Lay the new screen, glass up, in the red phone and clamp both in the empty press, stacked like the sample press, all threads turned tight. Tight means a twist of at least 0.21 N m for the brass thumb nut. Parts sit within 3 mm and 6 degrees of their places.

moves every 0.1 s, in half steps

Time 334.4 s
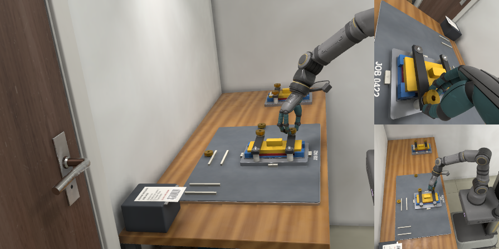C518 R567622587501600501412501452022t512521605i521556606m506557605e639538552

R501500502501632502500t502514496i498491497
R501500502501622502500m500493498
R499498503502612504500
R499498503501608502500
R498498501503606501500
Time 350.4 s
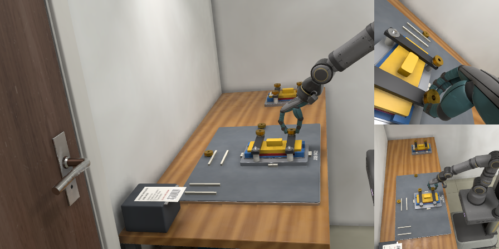C518 R567623586500600499421501561021t512523604i520557605m506557606e650538539

R498500501502616499500
R499502503501630497500
R499502503504632498500
R501502502504628498500t505518494i498489496
R499498503503622501500e444500670
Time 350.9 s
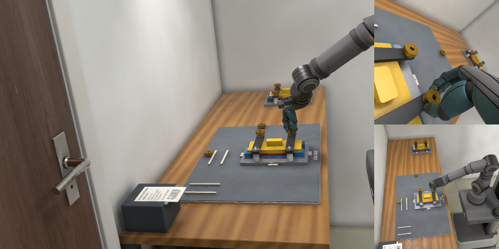C518 R567623586501600499490501600021t512523604i521557605m506557606e638539536

R499496503503628501500e436520712
R499496503503634501500
R499500503504632498500
R500500504503618497500
R502500504501600497500e437546566
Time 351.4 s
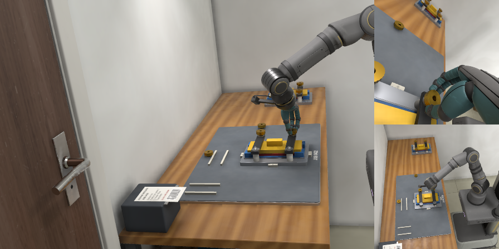C518 R567623587500600500567500575021t507522604i520555605m506557606e625544568

R501500502501576497500t510520494i498491498
R501500502501550497500
Rt514520494m498487495
hold
Rt515521493
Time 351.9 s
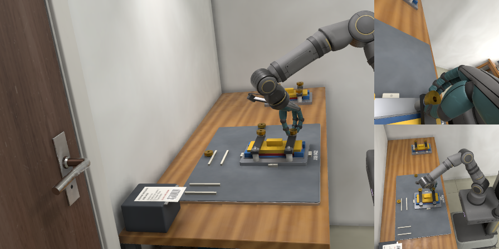C518 R567623587501600501584499554021t512522604i520554605m506557606e619549573

hold
Rt507521493
Rt504514496i499495498m499492497
R499500498498500501500t498502500i500499500m500498500
R501498497t495497500i500501500m500501500
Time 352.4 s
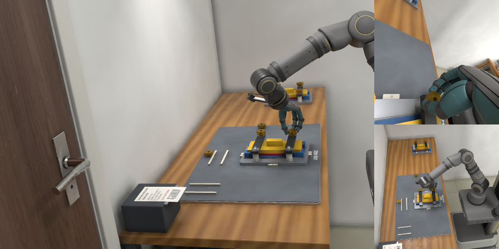C518 R567623587501600501585499553019t518524604i520554605m505557606e619549574

Rt495496500i500502500m500502500
R501500497500494500500t496497500i500503500m500502500
R499500498500480500500t497497500i500503500m500502500
R500500500500460500500t498494500i500507500m500505499
R500500500500438500500t499495500m500504499
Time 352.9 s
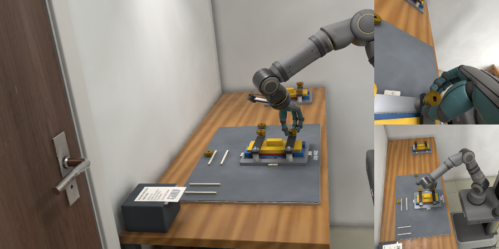C518 R567623587501600500580499560029t513518604i520558605m505561606e620548572

R501500502500420500500t500497500e546468461
R500498500500410500500
R500498500500406500500
R500498500500404500500
R500500500500414500500
